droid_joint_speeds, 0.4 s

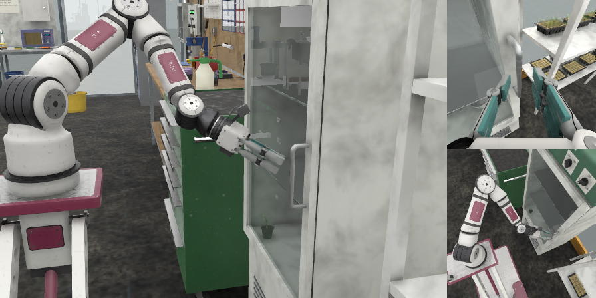R joints 35 59 -59 134 8 -37 -127, 128 -550 464, -43 -79 -44, -88 48 1, 37. Torso joints 504. Camera -878 -196 814, 93 -21 -29, -22 -98 -1

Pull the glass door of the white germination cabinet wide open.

[0.22, 0.14, 0.08, -0.27, -0.01, 0.05, 0.01, 0.69, -0.002]
